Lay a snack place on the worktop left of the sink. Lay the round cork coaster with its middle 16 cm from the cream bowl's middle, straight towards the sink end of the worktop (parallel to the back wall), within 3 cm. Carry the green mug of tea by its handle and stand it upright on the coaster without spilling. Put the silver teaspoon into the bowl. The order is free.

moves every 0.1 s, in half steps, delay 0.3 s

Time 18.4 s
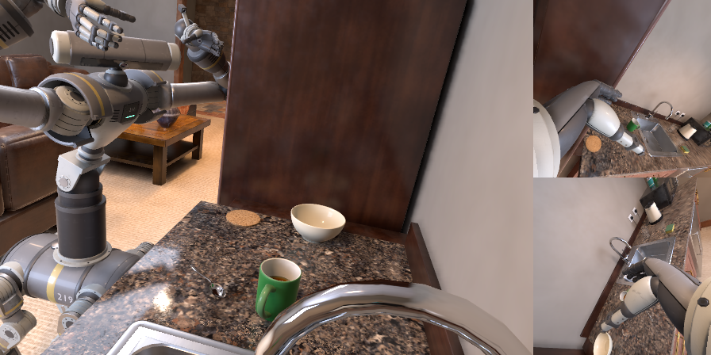C520 R433505439596524515508526404080t513490603i518589604m503590605r489590602l476588586e341545428 L453512544494526404400505508081t513510603i518411604m503411605r489410602l476412586e471555633

hold
Rm500499500
Ri498500500m500484499r500491501l500498501
Ri496500500m500463488r500464495l502480506
Ri496500500m501454468r502447472l505455497
Rm502466464r502458456l506449473
Rm501486474r502482464l503470461
Rl502491469
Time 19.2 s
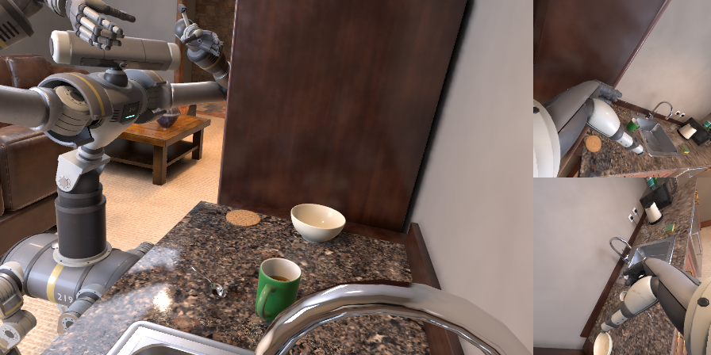C520 R433505439596524515508526404072t513490603i515589604m503560598r489563601l478574591e341545428 L453512544494526404400505508081t513510603i518411604m503411605r489410602l476412586e471555633

Rm500499494l500500489
Ri499499500r500500496l500500496
R504504501496498502500t500503501i499496501
R512510501490494503500t500507501i500493501
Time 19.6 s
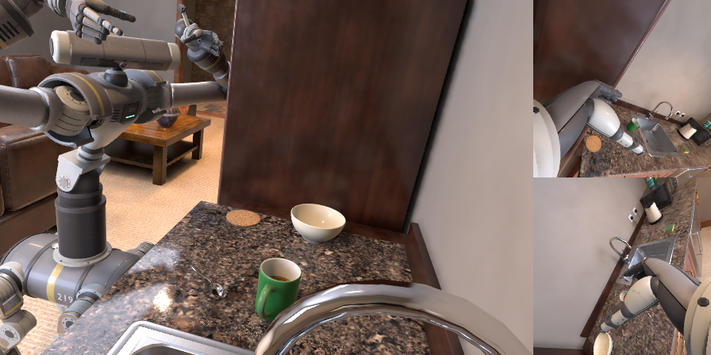C520 R433505439596524515508526404060t513489603i513588604m505537566r491533559l482532553e341545428 L453512544494526404400505508081t513510603i518411604m503411605r489410602l476412586e471555633

R519520502484488505500t500510501i500493500
R525526503478484509500t500511500i500493499
R529530504474482508500t500510500
R530534507471480509500t500510500i500494499
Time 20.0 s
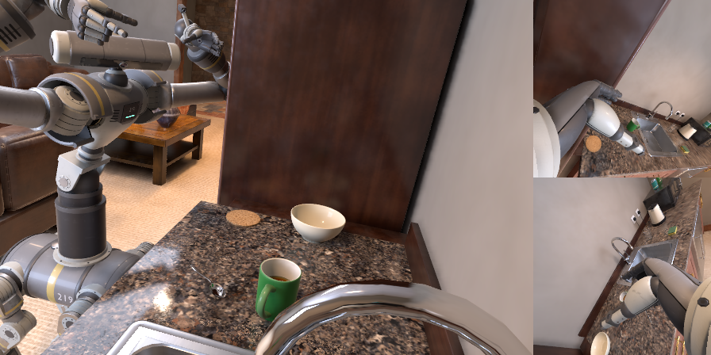C520 R435507439595526517511521403051t513495604i513579607m505536563r492533556l482533550e342546428 L453512544494526404400505508081t513510603i518411604m503411605r489410602l476412586e471555633

R532538507470480510500t500511500i500492500
R531540505469480512500t500511500i500490500
R527540507470478510500t500509500i500490500
R528540506472478511500t500508500i500489500
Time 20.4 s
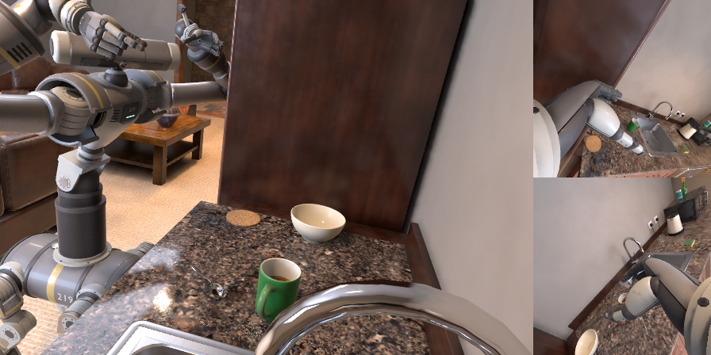C520 R441514441590537523524503403034t513508605i513571605m505536563r492533556l482533550e348554424 L454512544494526404400505508081t513510603i518411604m503411605r489410602l476412586e471555633

R528542506472480511500t500507500i500495500
R528544506470480510500t500503500i500495500
R525544506470480510500t500499500i500498500
R526544505470480510500t500508498i501489498m500500499r500501499l501500499
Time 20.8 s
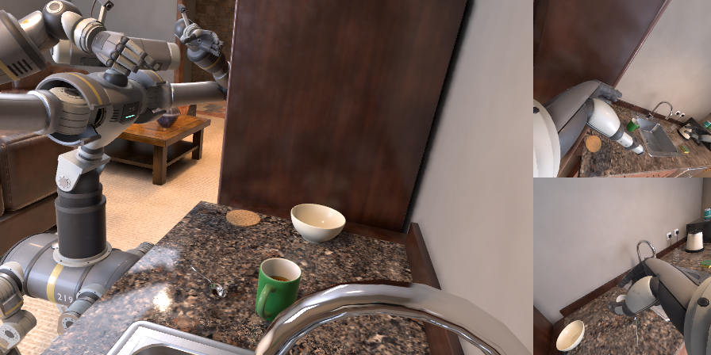C520 R448523442582550527540484410016t513519605i513559606m505536563r492533556l482533550e344554425 L453512544494526404400505508081t513510603i518411604m503411605r489410602l476412586e471555633

R526546505470478510500t500502500i500499500r500501500l501500500
R525546503470478510500t500505499i500495499
R523546502470480510500t500498501i499504501m500500501
R523548502470480510500
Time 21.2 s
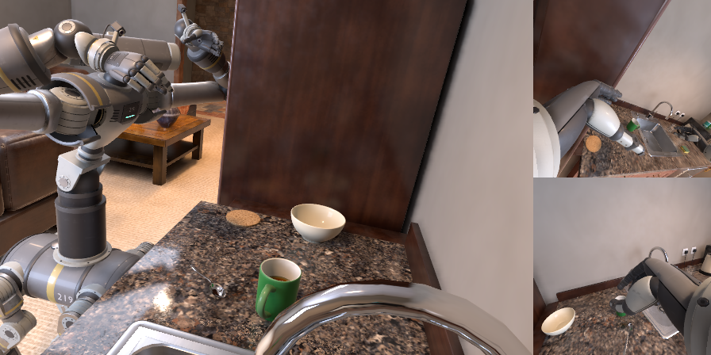C520 R453534443573563526555468423007t513524604i514552605m505536562r492534555l482533550e343553426 L453512544494526404400505508081t513510603i518411604m503411605r489410602l476412586e471555633

R522550501470478510500
R520550500472480511500
R520550500470480510500
R520552500470480510500
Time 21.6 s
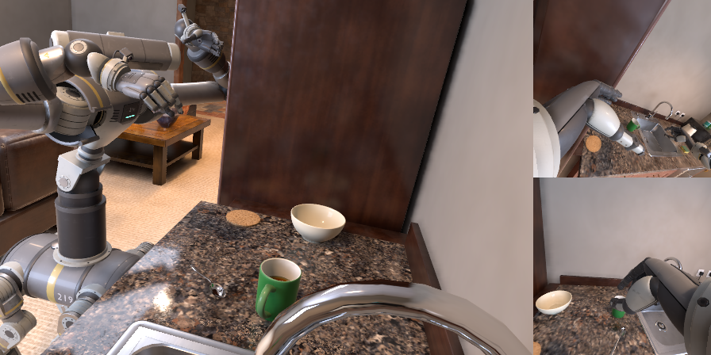C520 R457543444565572522567458439009t513523605i513554606m505536563r492534556l482533550e343553426 L453512544494526404400505508081t513510603i518411604m503411605r489410602l476412586e471555633

R518552496470480510500
R518550496469478512500
R516550495469478512500
R518552493472480511500
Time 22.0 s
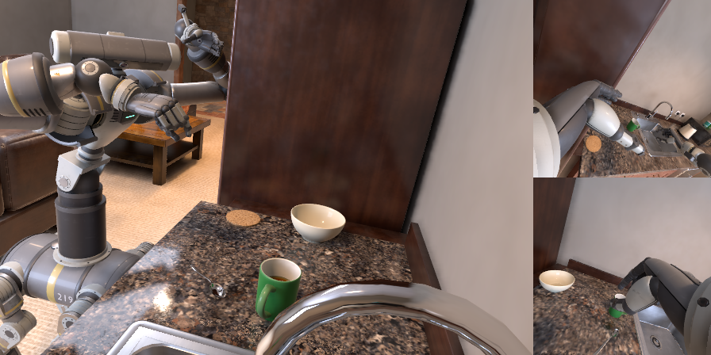C520 R462556443555582513580452464010t513523605i513555606m505536563r492534556l482533550e346553425 L453512544494526404400505508081t513510603i518411604m503411605r489410602l476412586e471555633

R516552492472480511500
R516552492470480510500
R514552491470480510500
R516552489470478510500
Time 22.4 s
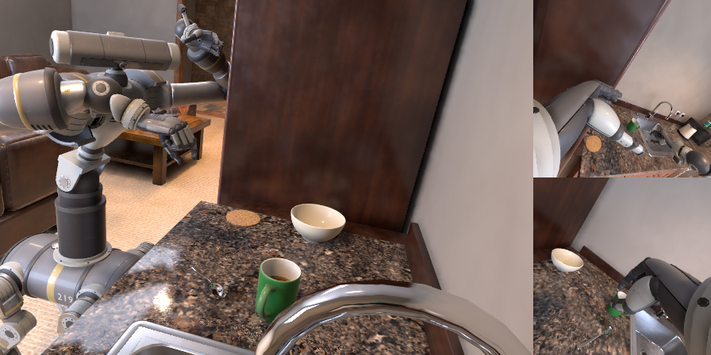C520 R466568442546589502588454488010t513523605i513555606m505536563r492534556l482533550e349554423 L453512544494526404400505508081t513510603i518411604m503411605r489410602l476412586e471555633

R515552486470478510500
R515552486470480510500
R514550485470480510500
R515550484470480510500
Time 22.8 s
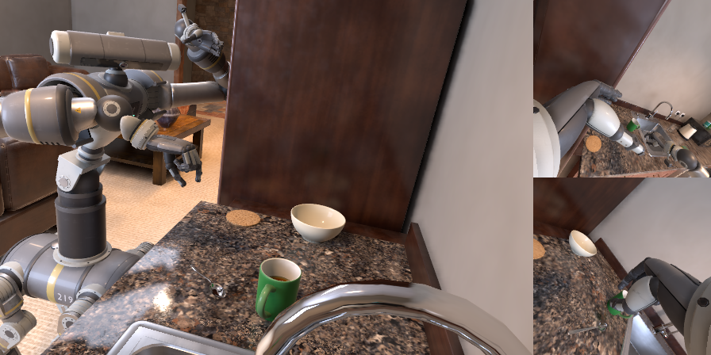C520 R469579439540591488591461513010t513523605i513555606m505536563r492534556l482533550e354557422 L453512544494526404400505508081t513510603i518411604m503411605r489410602l476412586e471555633

R514550481470478510500
R514550481469478512500
R514546481470480510500
R513544482473482510500
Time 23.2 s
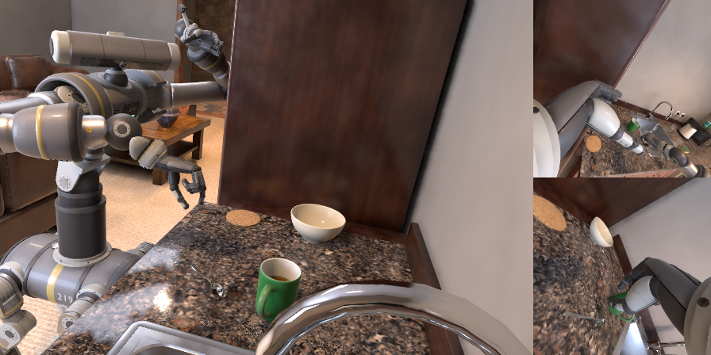C520 R472590435536589473590474534010t513523605i513555606m505536563r492534556l482533550e359561420 L453512544494526404400505508081t513510603i518411604m503411605r489410602l476412586e471555633

R512538481476484509500
R510532483480486507500
R508526489484488505500
R504518491488492503500
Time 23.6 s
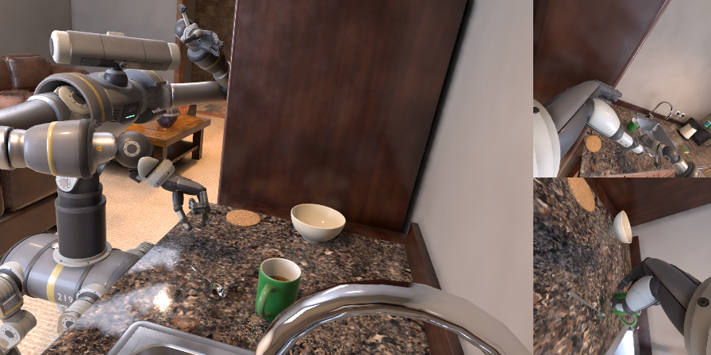C520 R475600430534585460585490552010t513523605i513555606m505536563r492534556l482533550e364566420 L453512544494526404400505508081t513510603i518411604m503411605r489410602l476412586e471555633

R504510495493496502500
R501504498497498500500
hold
hold
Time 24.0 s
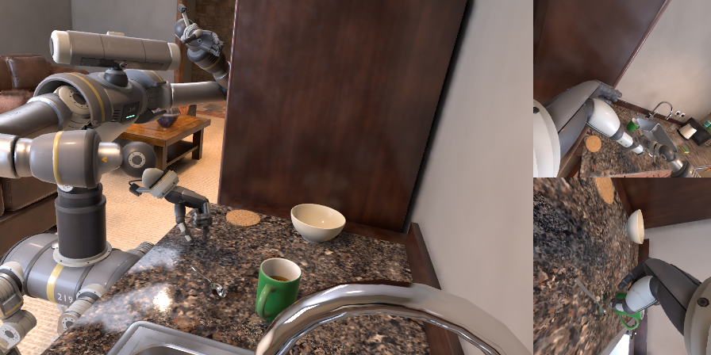C520 R476605428535581453581499559010t513523605i513555606m505536563r492534556l482533550e367569419 L453512544494526404400505508081t513510603i518411604m503411605r489410602l476412586e471555633

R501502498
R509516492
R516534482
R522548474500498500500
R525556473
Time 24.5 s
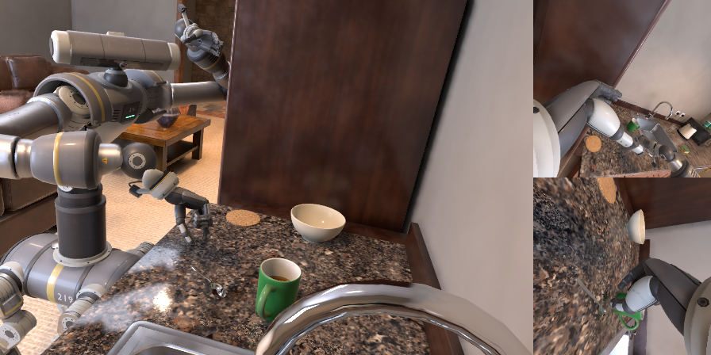C520 R477606427535581453581500559010t513523605i513555606m505536563r492534556l482533550e367569419 L453512544494526404400505508081t513510603i518411604m503411605r489410602l476412586e471555633

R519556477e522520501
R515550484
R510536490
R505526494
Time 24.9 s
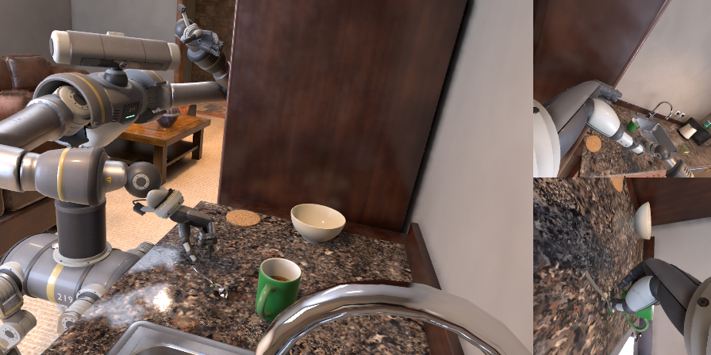C520 R481615423535581453580500560010t513523605i513555606m505536563r492534556l482533550e371574420 L453512544494526404400505508081t513510603i518411604m503411605r489410602l476412586e471555633

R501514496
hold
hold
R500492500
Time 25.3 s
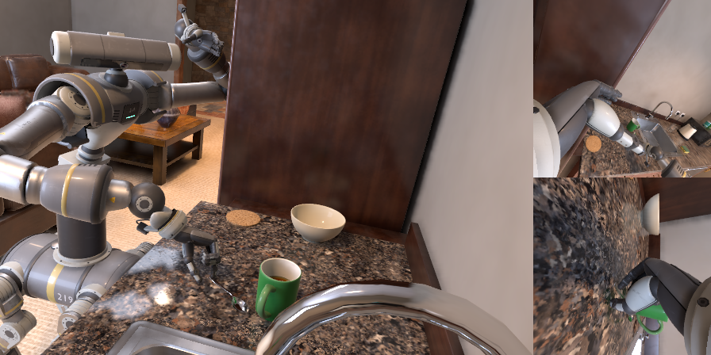C520 R483624420536581453580500560010t513523605i513555606m505536563r492534556l482533550e373577420 L453512544494526404400505508081t513510603i518411604m503411605r489410602l476412586e471555633

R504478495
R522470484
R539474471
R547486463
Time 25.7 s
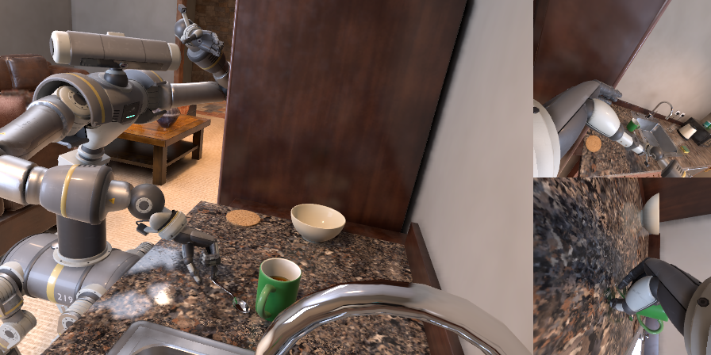C520 R483624420536581453580499560010t513523605i512556606m505536563r492534556l482533550e373577420 L453512544494526404400505508081t513510603i518411604m503411605r489410602l476412586e471555633

R546500465500498500500
R531516475
R515526486
R508528493
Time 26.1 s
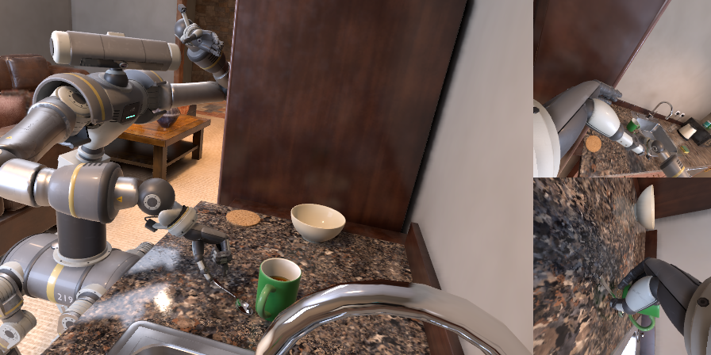C520 R490618414535581453580500560010t513523605i513555606m505536563r492534556l482533550e380580420 L453512544494526404400505508081t513510603i518411604m503411605r489410602l476412586e471555633

R503522500
R500514500
hold
hold
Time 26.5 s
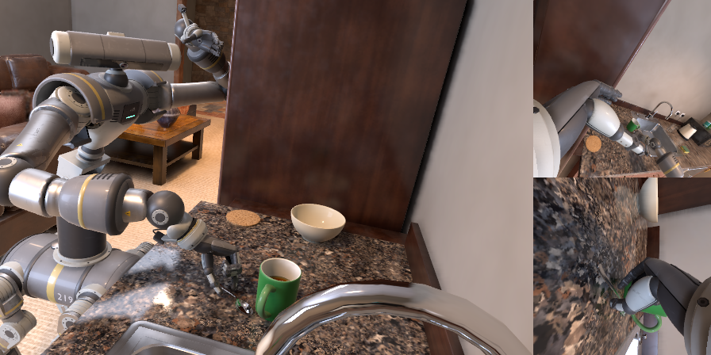C520 R495623410536581454580500561010t513523605i513555606m505536563r492534556l482533550e385584422 L453512544494526404400505508081t513510603i518411604m503411605r489410602l476412586e471555633

hold
R505500496t500505500i500495500
R509498492t500506500i500493500
R509498492t500506500i501493500
R504500495t500506500i501493500
